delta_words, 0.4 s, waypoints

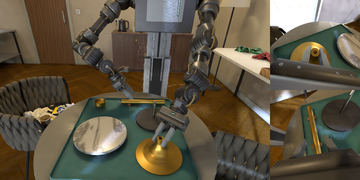R -13 432 786, 64 77 -1, -1 0 -100, 60. L 97 426 433, -55 58 -60, -74 0 67, 27. Base. Camera 1250, 1 46 89, 100 -2 0

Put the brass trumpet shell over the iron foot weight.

R right 0 L right 1 up 83 away 35 cw 4 close 8 B500500500
